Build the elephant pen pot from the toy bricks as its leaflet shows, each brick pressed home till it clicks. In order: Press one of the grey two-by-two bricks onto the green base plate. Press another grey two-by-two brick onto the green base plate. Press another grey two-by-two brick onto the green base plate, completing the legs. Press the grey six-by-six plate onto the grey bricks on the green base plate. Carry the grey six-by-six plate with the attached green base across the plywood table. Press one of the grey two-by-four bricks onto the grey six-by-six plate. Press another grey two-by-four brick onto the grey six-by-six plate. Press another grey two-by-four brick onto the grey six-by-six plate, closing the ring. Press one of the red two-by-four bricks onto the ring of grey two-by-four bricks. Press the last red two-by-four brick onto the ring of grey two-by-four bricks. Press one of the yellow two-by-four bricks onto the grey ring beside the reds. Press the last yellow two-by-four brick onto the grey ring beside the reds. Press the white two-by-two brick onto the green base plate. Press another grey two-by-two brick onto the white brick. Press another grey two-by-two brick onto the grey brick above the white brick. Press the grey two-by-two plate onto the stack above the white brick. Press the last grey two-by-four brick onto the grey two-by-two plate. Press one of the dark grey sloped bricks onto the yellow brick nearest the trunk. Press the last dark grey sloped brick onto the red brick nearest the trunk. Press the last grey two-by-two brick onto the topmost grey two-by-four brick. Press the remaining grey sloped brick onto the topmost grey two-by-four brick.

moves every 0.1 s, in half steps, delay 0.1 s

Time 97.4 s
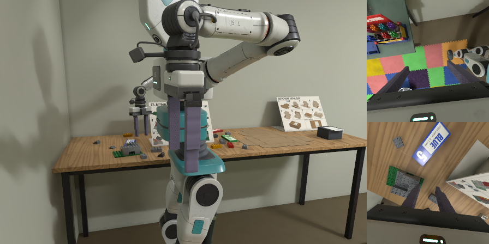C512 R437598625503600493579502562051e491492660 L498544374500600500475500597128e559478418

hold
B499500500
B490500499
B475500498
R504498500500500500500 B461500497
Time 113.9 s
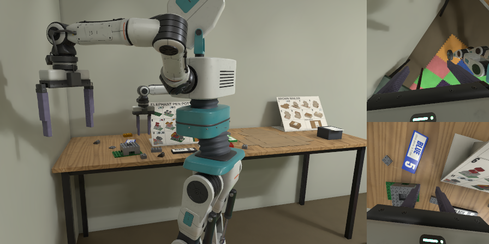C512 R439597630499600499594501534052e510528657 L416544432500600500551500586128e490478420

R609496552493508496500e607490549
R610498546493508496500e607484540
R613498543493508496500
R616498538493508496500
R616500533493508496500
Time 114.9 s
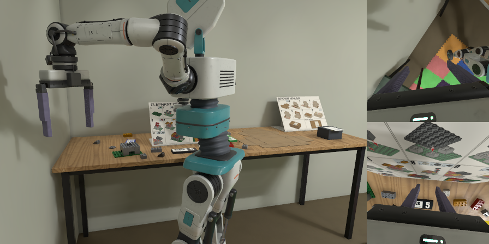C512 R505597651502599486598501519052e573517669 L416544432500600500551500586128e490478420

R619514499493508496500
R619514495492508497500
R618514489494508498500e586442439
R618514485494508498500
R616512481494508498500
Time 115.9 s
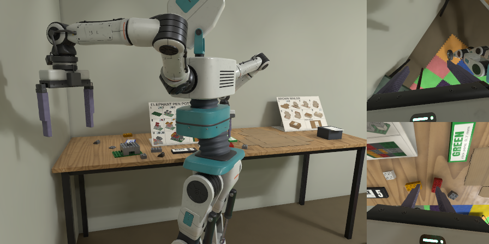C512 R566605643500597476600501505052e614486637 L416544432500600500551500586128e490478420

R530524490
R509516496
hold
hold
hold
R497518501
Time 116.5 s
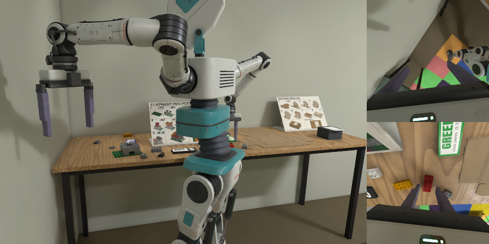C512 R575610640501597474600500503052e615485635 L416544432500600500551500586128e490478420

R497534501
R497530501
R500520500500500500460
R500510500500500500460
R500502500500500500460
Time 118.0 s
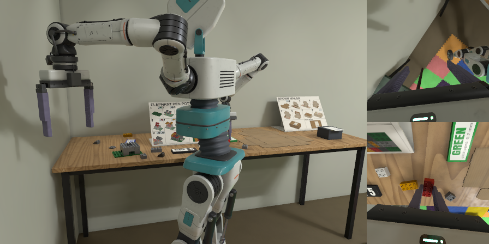C512 R566607643503597475599500513031e612488640 L416544432500600500551500586128e490478420

R381470519500460500500e441564579
R381472517499460502500e430570577
R380472510499458502500
R381470505500458500500
R382472499500458500500
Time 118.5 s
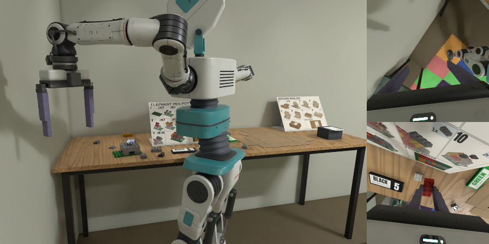C512 R534598648513597477587500549031e596505660 L416544432500600500551500586128e490478420

R381474493500456500500
R381478486502456501500
R381484479501456503500
R382494473499456502500
R382500466499454502500e357526495
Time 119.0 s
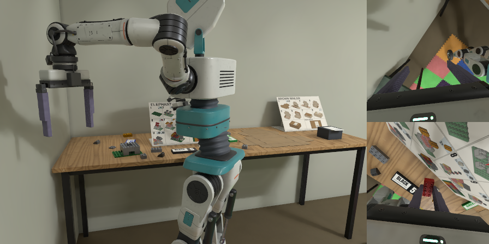C512 R502591645521596484560500580031e561521671 L416544432500600500551500586128e490478420

R385504458502454501500
R388506453502456501500
R390508445501456503500
R393506442501456503500
R397506435499456502500
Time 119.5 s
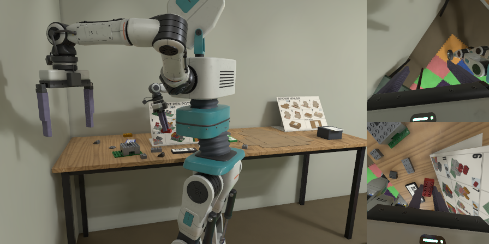C512 R471592633526596495521500598031e523527665 L416544432500600500551500586128e490478420

R397506430499456502500
R401506425501458503500e400488418
R405508421501458503500
R409510416500460504500
R415514418500462504500
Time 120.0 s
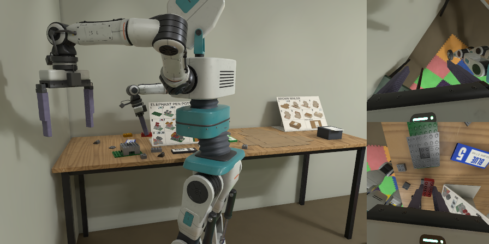C512 R443593614527596506480500598031e493526642 L416544432500600500551500586128e490478420

R439524440499472502500
R464532463499484502500
R485530486
R495518497
R500508500
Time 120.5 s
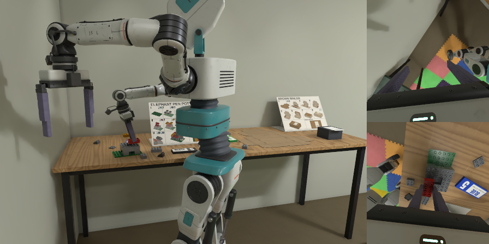C512 R429599600524596511459500591031e482526622 L416544432500600500551500586128e490478420

R500504500
hold
hold
R500506500
R500512500499500502500
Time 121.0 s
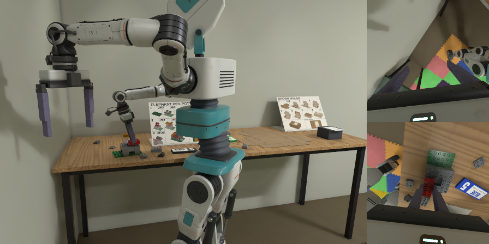C512 R429600600524597510459500591031e482527622 L416544432500600500551500586128e490478420

R500512500
R500510500
hold
R500506500
R500512500
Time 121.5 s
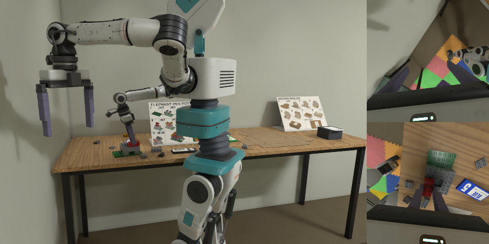C512 R429603600523597510459500591031e482528622 L416544432500600500551500586128e490478420

R500520500
R502526501499500502500
R503534499
hold
hold
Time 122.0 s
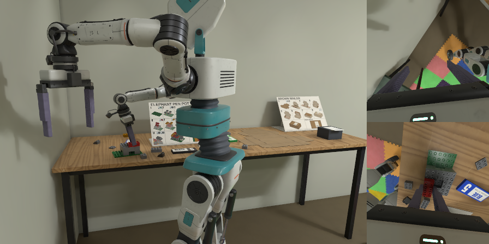C512 R429604600522597510459500591032e482529622 L416544432500600500551500586128e490478420

hold
R502512501
R501504498499500497513
R501502498
hold
R500500500
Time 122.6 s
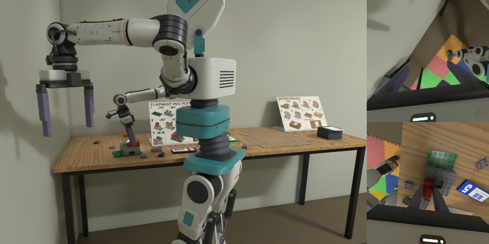C512 R429605600523597510459500591040e482529621 L416544432500600500551500586128e490478420

R500494500
R500472500
R504448505500498500540e502468523
R527434529500496504540
R553432555497494505540
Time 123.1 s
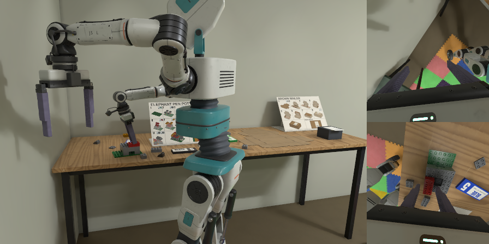C512 R429599600523597510458500591064e482526623 L416544432500600500551500586128e490478420

R572440569497492505523
R582450573497492505500e575466606
R588456567497492505500e586462599
R590454564495492504500e590470586
R594454562495492504500e598476576
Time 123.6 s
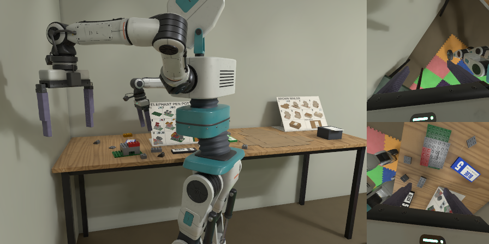C512 R448583617516598510452499588107e500518652 L416544432500600500551500586128e490477420

R595454560495490504500
R596454558495490504500
R594454557495492504500
R595456555496492502500
R594454557498492503500
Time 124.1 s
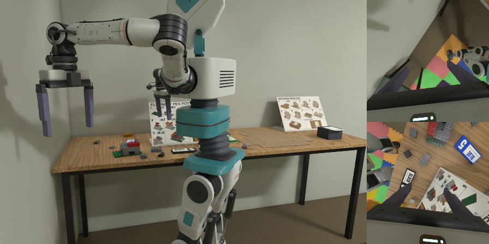C512 R474571633509599506445500583107e530512670 L416544432500600500551500586128e490478420

R595454560497492505500
R594454562495490504500
R591454562495490504500
R589454566495490504500
R584454570495492504500
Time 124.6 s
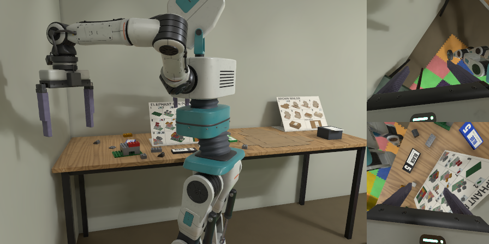C512 R499558649503600503438499578107e566508672 L416544432500600500551500586128e490478420

R581454575495492504500
R575456580495490504500
R569458586495490504500
R559470594495490504500
R552484601497490505500
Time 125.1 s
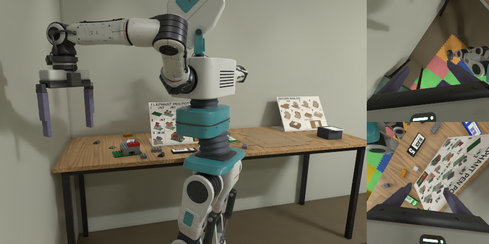C512 R521545671497600497431500572107e591506662 L416544432500600500551500586128e490478420

R543496608498492503500
R534502614496492502500
R521508617495490504500
R510518615498492503500
R503544596499494502500
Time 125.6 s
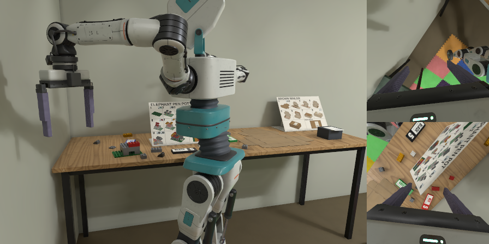C512 R532544700493599491425501566107e590506663 L416544432500600500551500586128e490478420

R499572573500496500500
R496598547503498499500
R496614526
R497622512
R496622510502498501500
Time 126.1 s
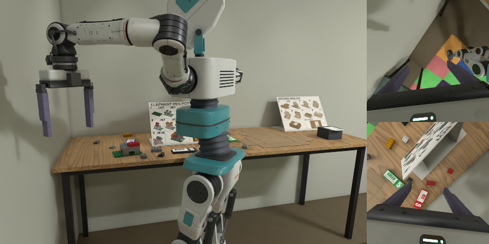C512 R532564717492599489423501563107e584509666 L416544432500600500551500586128e490478420

R498622511
R497622512
R498620511500500500500e471520512
R499612509
R499578509
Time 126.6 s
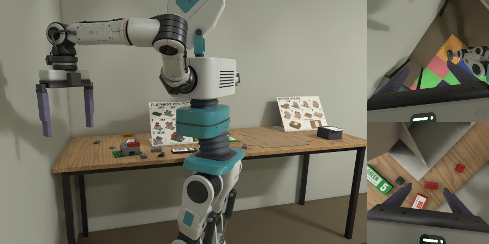C512 R532595720492599489422501563107e579514668 L416544432500600500551500586128e490478420

R501546503
R499518502
hold
R500500500
hold
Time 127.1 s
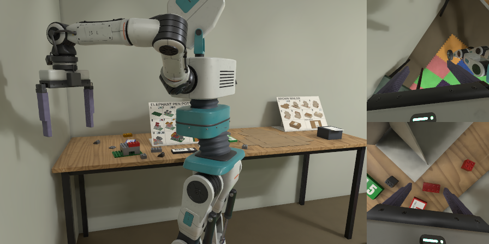C512 R531610721492599489422500563107e575517669 L416544432500600500551500586128e490478420

R502502501
R499518502
R498532503
R499532502
R499522502500500500460
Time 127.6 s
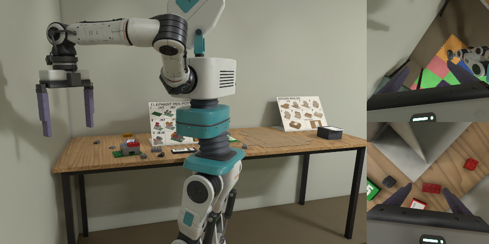C512 R531615722492599489422500563107e573519669 L416544432500600500551500586128e490478420

R500510500500500500460
R500502500502500501460
R500500500502500501460
R500500500500500500460
R500500500500500500460
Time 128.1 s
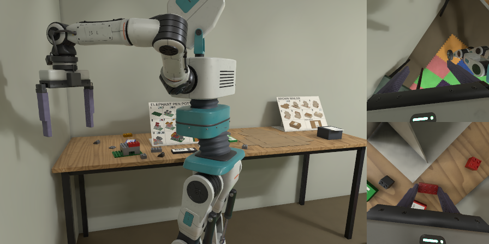C512 R531617722491599490422500563065e572520669 L416544432500600500551500586128e490478420

R500498500500500500490
R500486500500500500490
R498466499500500500490
R496428500
R494396498498502499500
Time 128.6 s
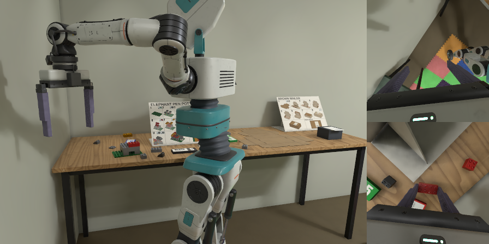C512 R531611722491599490422500563063e574518669 L416544432500600500551500586128e490478420

R492380497498504499500
R484382495497506501500
R457396489499514502500
R426414482500522500500
R407428474498528499500
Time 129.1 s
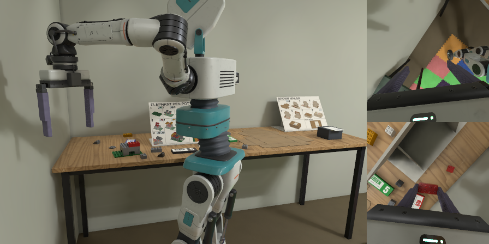C512 R524581720490599491428499569063e579512668 L416544432500600500551500586128e490478420

R402432471498532499500e454490516
R402434469500534500500e451486514
R402434464500534500500e448486515
R404436461500536500500
R405436459500536500500
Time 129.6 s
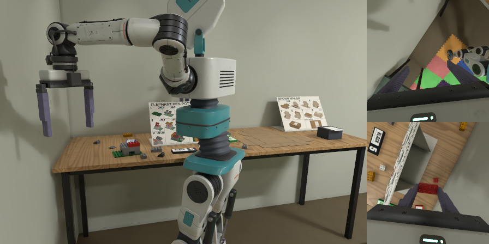C512 R497562711488599494452500588063e567509672 L416544432500600500551500586128e490478420

R407434456499536502500
R410436452499536502500
R409444445500538500500
R408452439500540500500
R407464434499542502500e427476492
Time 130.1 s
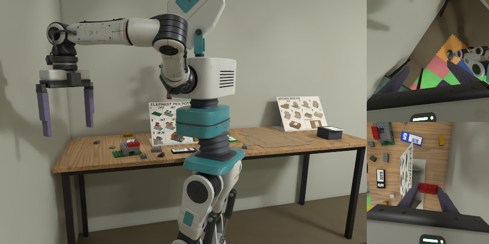C512 R472545698487599499486500599063e549504673 L416544432500600500551500586128e490478420

R408476428499542502500e432478488
R413488421500544500500
R414496415499544502500
R419502411499544502500
R425504410499544502500
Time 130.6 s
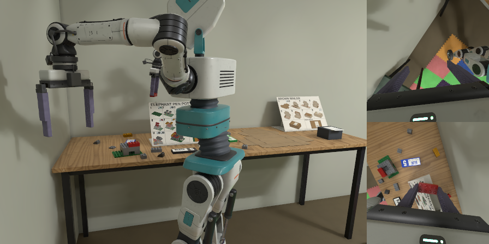C512 R450541678487599504523500597063e529500669 L416544432500600500551500586128e490478420

R432522410500542500500e432496469
R439542414500540500500
R449562420499536502500
R457580423499532502500
R461586423499530502500
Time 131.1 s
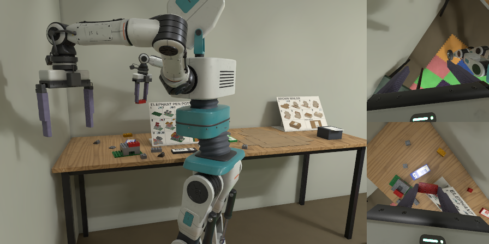C512 R431551652489599509560499580063e511502660 L416544432500600500551500586128e490478420

R462584422499530502500
R465584421500530500500
R469586421500528500500e457536459
R470584420499528502500e458536454
R473584419499528502500e457536449
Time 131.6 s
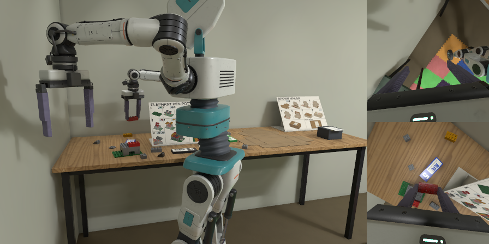C512 R421575630492599511580499560063e498512650 L416544432500600500551500586128e490478420

R475588420499526502500
R478586427499524502500
R485570445500518500500
R492552471502510501500
R498534489
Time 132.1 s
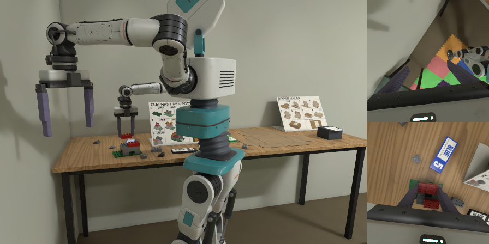C512 R416595613495599513591499542063e487523635 L416544432500600500551500586128e490478420

R499520497
hold
hold
hold
hold
R499504497498500499500
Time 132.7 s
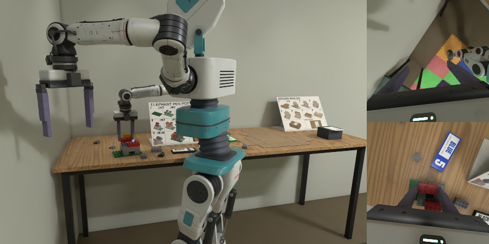C512 R415601611494599513591500541063e487526633 L416544432500600500551500586128e490478420

R499510494497500501500
R500512496
R500510500
hold
R500504500
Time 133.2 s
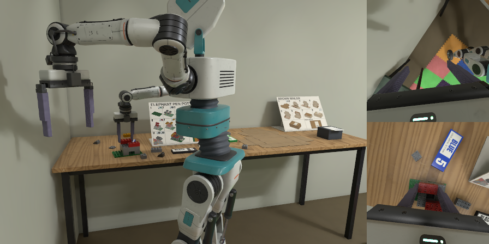C512 R415603611494599512591501541063e487527633 L416544432500600500551500586128e490478420

R500510500
R500516500
R500524500498500499500
R500530500
R499530502
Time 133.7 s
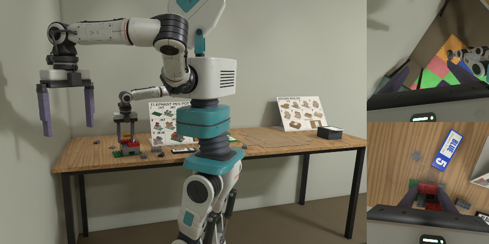C512 R415604611494599512591500541063e487528633 L416544432500600500551500586128e490478420

hold
hold
hold
R500512500
R500502500500500500513
hold
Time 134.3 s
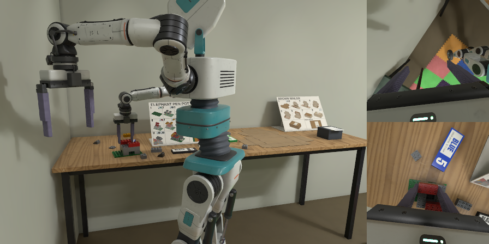C512 R415604611494599512591500541063e487528632 L416544432500600500551500586128e490478420

R500500500
hold
R500496500
R500472500
R506450502500496500476e503470518
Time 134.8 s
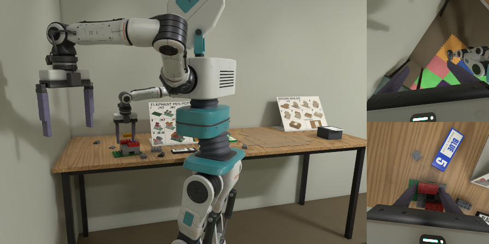C512 R415604611495599512591500541076e487528632 L416544432500600500551500586128e490478420

R535450508498474499500
R567466514497452498500
R581484518497442498500
R584496517498438496500
R585504516497438493500
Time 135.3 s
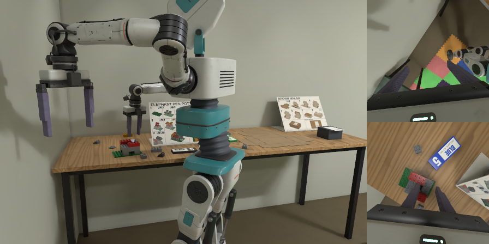C512 R427594613491599509575501566052e497524647 L416544432500600500551500586128e490478420

R585508516497438493500e564496552
R586512517497438493500e566494549
R586514517499440494500e566498542
R585516516499440494500e566498537
R584516517499440494500e567494533
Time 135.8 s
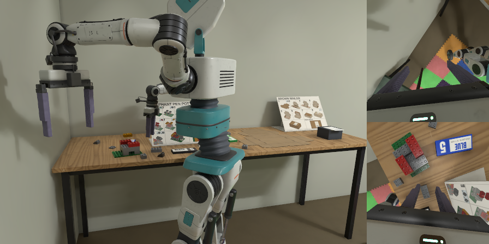C512 R452596618492600502520500598052e515523662 L416544432500600500551500586128e490478420

R585516518499440494500
R585514518502440494500
R584514517502440494500
R584514517500440496500
R585516518502440497500
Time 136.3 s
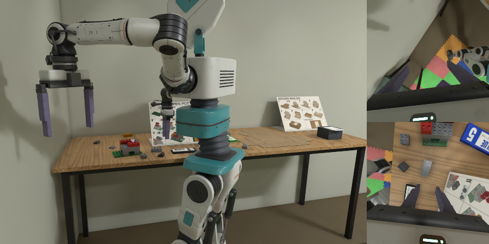C512 R473600623496600499468500595052e534522670 L416544432500600500551500586128e490478420

R584518520503438495500
R583528519503440495500
R576536518502444497500
R547526511501466498500
hold
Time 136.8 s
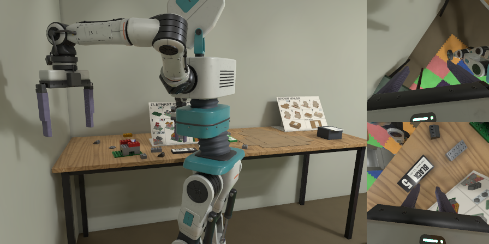C512 R496607628499600500422500563052e554520672 L416544432500600500551500586128e490478420

R500500500
R498500499501500498500
R500500500
hold
B500500493
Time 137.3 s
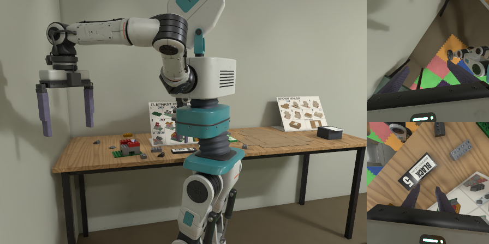C512 R498608628500600500419500559052e556520672 L416544432500600500551500586128e490478420

B500500480
L499500502 B500500465
R502500501 B500500452
L499500502 B500500442
L499500502 B500500434
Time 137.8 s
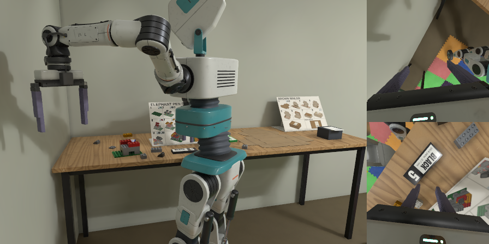C512 R509608632500600500427500568052e569520669 L404544447500600500561500579128e479478425

B500500430
B500500428
B500500430
B500500435
B500500443
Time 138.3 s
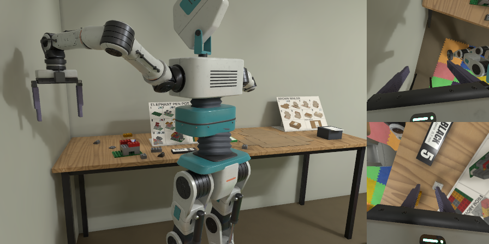C512 R535608635500600500448500585052e602520655 L385544484500600500580500560128e451478443

B500500453
B500500466
L501500498 B500500480
hold
R497500501 L499500497
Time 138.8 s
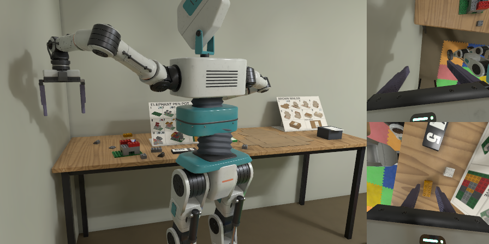C512 R549608633500600500460500592052e620520642 L379544505500600500587500549128e437478457

L499500497
R500500500
hold
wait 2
R500524500
R502546501
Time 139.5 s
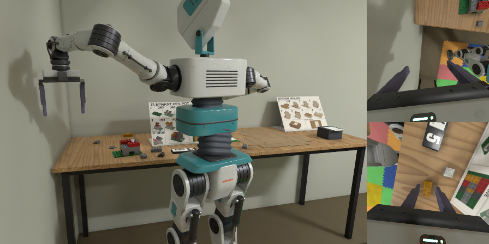C512 R548608633500600500460500592052e620520642 L379544504500600500587500549128e438478457

R502544501
R500528500499500502460
R498514499499500502460
R500504500500500500460
R500500500
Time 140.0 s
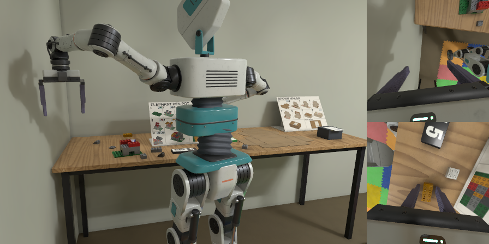C512 R548617633500600499460501592052e619524642 L379544504500600500587500549128e438478457

R500500500500500500464
hold
R500498500
R500486500
R503468502
R530440509500494500500
